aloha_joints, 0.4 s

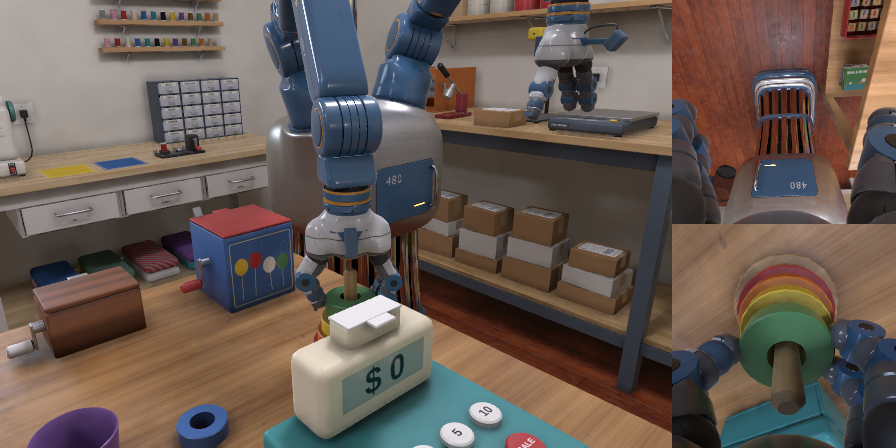R joints 21 51 -15 87 -10 33 -77, 467 -421 100, 0 0 -100, 58 82 0, 57, tips 0 -41 115, 16 39 117, -16 40 117. L joints -28 47 -5 81 -17 61 123, 516 -18 318, 0 0 -100, 0 -100 0, 115, tips 0 72 116, 15 -71 117, -15 -71 117. Torso joints 252. Camera 923 -808 398, -74 60 -32, 64 77 -3
[-0.481, 0.826, -0.092, 1.413, -0.288, 1.067, 2.145, 1.00, 0.000, 0.072, 0.116, 0.015, -0.071, 0.117, -0.015, -0.071, 0.117, 0.375, 0.890, -0.264, 1.527, -0.181, 0.571, -1.337, 0.50, 0.000, -0.041, 0.115, 0.016, 0.039, 0.117, -0.016, 0.040, 0.117, 0.252]

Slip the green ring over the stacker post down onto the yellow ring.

[-0.481, 0.826, -0.092, 1.413, -0.288, 1.068, 2.145, 1.00, 0.000, 0.072, 0.116, 0.015, -0.071, 0.117, -0.015, -0.071, 0.117, 0.382, 0.912, -0.262, 1.519, -0.182, 0.554, -1.337, 0.37, 0.000, -0.025, 0.112, 0.008, 0.027, 0.114, -0.007, 0.025, 0.113, 0.252]
